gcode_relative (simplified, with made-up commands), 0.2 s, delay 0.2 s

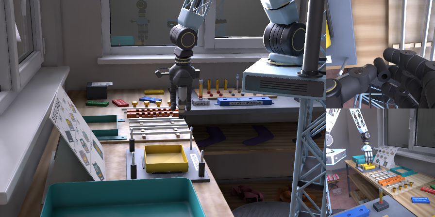R 395 286 160, 6 -11 -99, 42 -90 12, 14, tips 0 -17 175, 30 12 176, 0 21 179, -30 12 176. Base. Camera -197 1828 627, 38 -88 -28, -92 -40 0

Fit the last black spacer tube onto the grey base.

G91 G1 X-17.5 Y14.6 Z-2.2 A0.1 B0.0 C0.3 S0.4
